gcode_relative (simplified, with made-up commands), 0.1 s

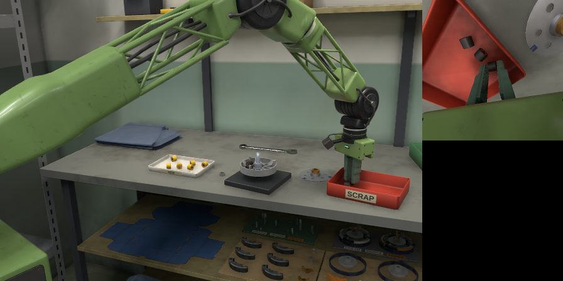R 1041 -232 11, 0 0 -100, 37 93 0, 19. Base. Camera -60 -734 511, 69 66 -30, 68 -73 -4

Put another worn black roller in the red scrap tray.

G91 G1 X-0.1 Y0.7 Z7.0
